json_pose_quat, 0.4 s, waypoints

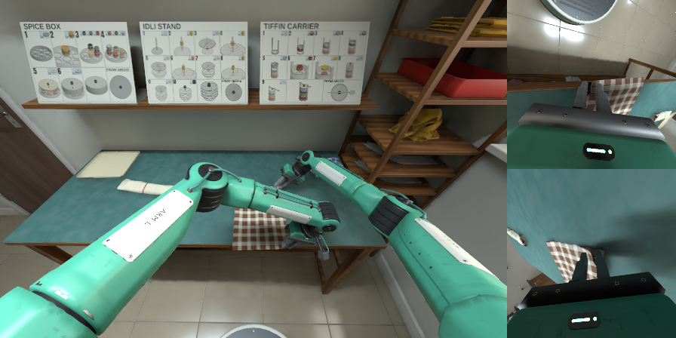R 747 -126 808, 0 62 -79, 2 -79 -62, 16. L 449 -128 804, -1 45 -89, -2 89 45, 16. Base. Head 0 42. Camera 140 -2 1470, 74 0 -67, 0 -100 0
{"right": {"position": [0.747, -0.126, 0.808], "rotation": [0.327, -0.945, -0.011, -0.005], "gripper": 0.016}, "left": {"position": [0.449, -0.128, 0.804], "rotation": [0.002, 0.010, -0.973, -0.232], "gripper": 0.016}, "base": [0.000, 0.000, 0.000], "head": [0.000, 0.733]}

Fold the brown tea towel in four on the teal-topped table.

{"right": {"position": [0.741, -0.157, 0.835], "rotation": [0.241, -0.970, 0.024, -0.010], "gripper": 0.025}, "left": {"position": [0.444, -0.150, 0.834], "rotation": [-0.004, -0.012, -0.985, -0.172], "gripper": 0.025}}
